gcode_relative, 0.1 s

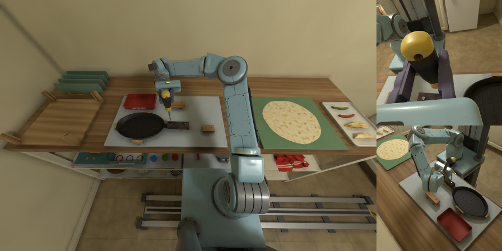R 374 291 228, -99 -12 -9, -12 99 -1, 32. Camera 11 186 589, 55 0 -83, 1 -100 0

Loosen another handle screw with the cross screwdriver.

G91 G1 X1.0 Y-0.2 Z2.9 A0.0 B0.2 C-3.8 S0.4
